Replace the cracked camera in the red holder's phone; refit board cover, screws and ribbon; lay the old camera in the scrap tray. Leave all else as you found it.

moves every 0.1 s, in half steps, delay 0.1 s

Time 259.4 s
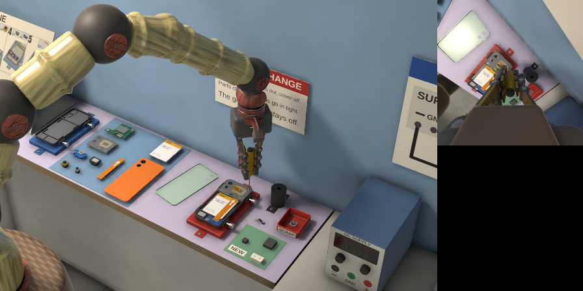C539 R521797595502600502585497553015e446671542

R497496501498380499500
R496496499498380499500
R497496501499380497500
R497496501499380497500
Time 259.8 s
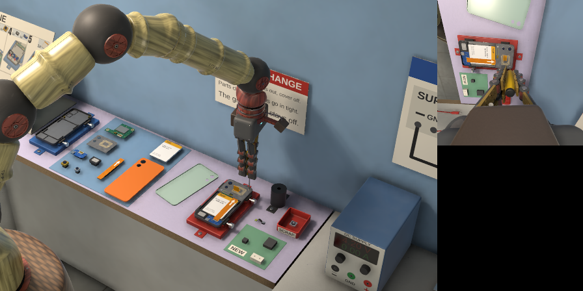C539 R521797595502600502524498597015e446671542

R497496498499388497500
R497500498498430499500
R498504499500474500500
R497504501
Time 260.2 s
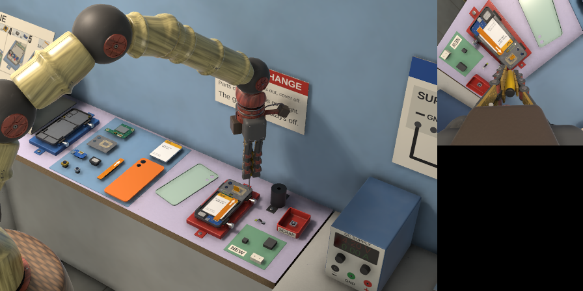C539 R520797595501600502471499596015e446671542

hold
hold
R498502499500548500500
R498502499502596501500
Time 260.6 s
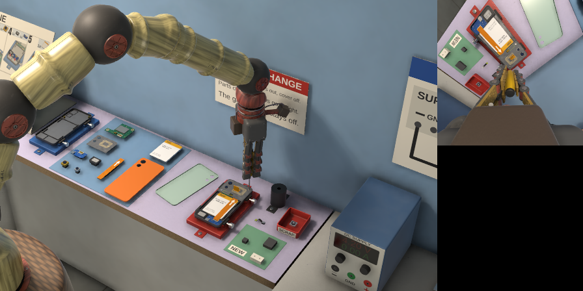C539 R520797595502600502483499599015e446671542

R498502499502616501500
R499502497502618501500
R499502497501618503500
R499502497502618504500
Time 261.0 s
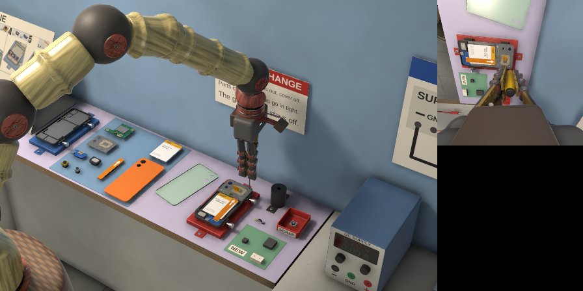C539 R521797595502600501562498578015e446671542

R497502498502620501500
R497502498502620501500
R497502498502618501500
R497502498502618504500
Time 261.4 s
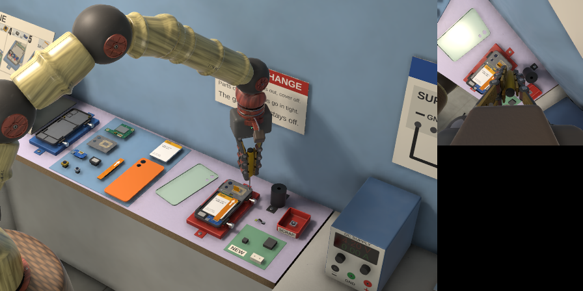C539 R521797595502600501600498494015e446671542

R497502498501618503500
R497502498502620501500
R495502497502620501500
R495502497503618502500
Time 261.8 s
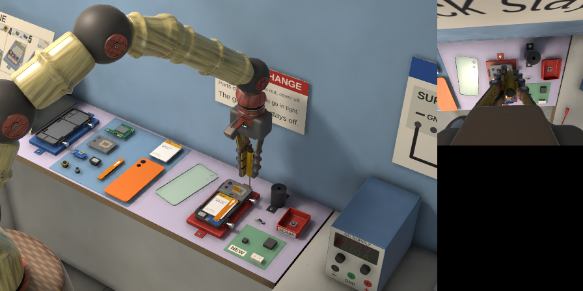C539 R521797595502600501568499427015e446671542

R497502498502618504500
R497502498501620503500
R497504498501620503500
R495504497502618501500
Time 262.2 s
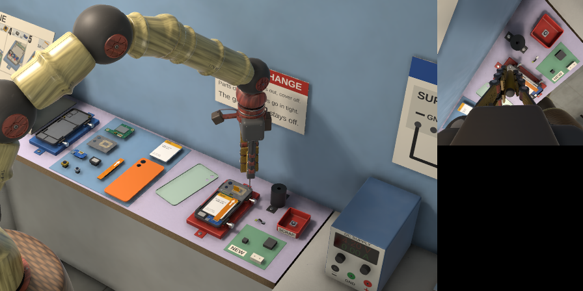C539 R521797595502600501479502402015e446671542

R495502497502618501500
R495502497501620503500
R496502499502620504500
R496502499502614504500
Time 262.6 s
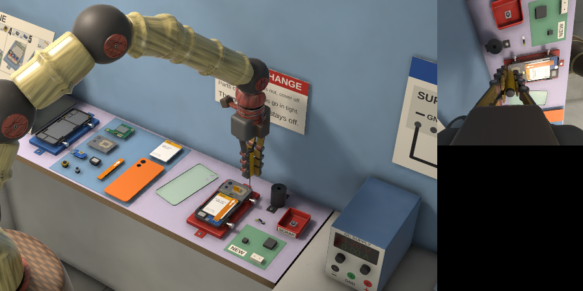C539 R521797595502600501418502443015e446671542

R496502499502586501500
R496502499502554501500
R496498499500528500500
R497494498500504500500
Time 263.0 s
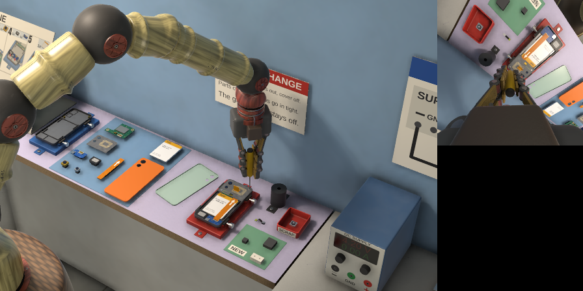C539 R520797595502600502401502483015e446671542

R497492498500454500500
R497492498498408499500
R497494498498384499500
R497496498498380499500
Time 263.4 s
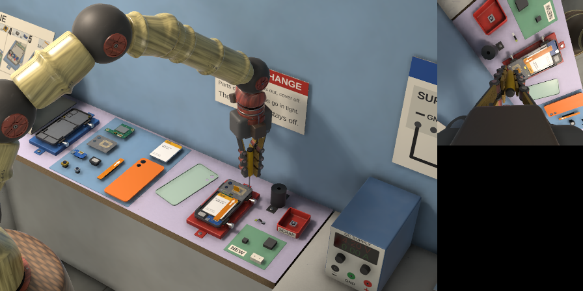C539 R520797595501600501425502434015e446671542

R499498497499380497500
R499498497499380497500
R498496499499380497500
R498496499497380498500
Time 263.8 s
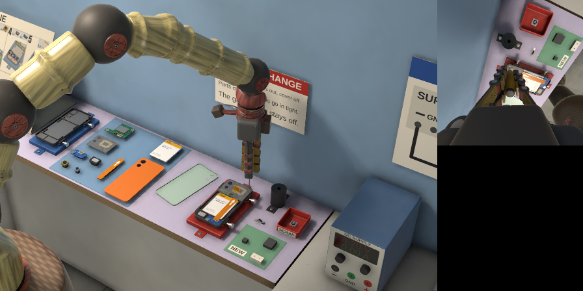C539 R520797594502600502514501401015e446671542

R498496499497380498500
R498496499499380497500
R498496499499380497500
R498496499499380497500
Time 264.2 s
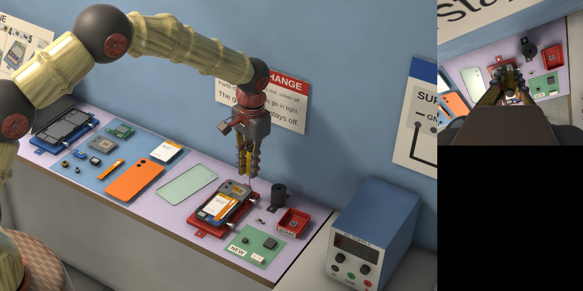C539 R521797594502600501585499448015e446671542

R497496501498380499500
R499496502498380499500
R499496502499380497500
R498496499499380497500
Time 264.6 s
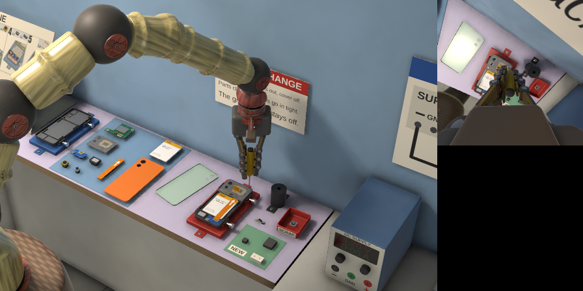C539 R521797595501600502597498522015e446671542

R497496498498380496500
R496496499498380496500
R497496501499380497500
R497496501498380499500
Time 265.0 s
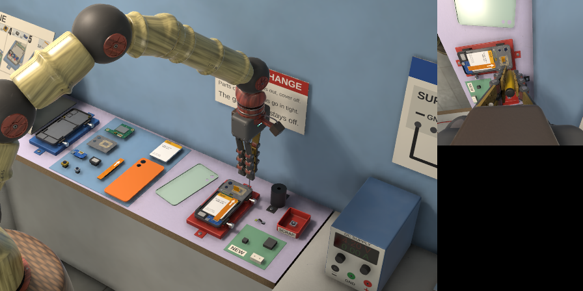C539 R521797595502600502535498594015e446671542

R498496499498380499500
R498498499499388497500
R497502498501430498500
R496504499500474500500
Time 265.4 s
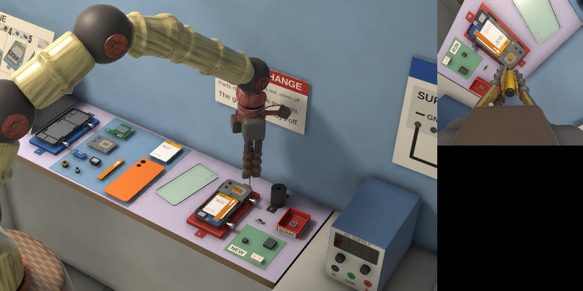C539 R520798595502600502472499596015e446671542

R498502499
hold
hold
R498500499500548500500
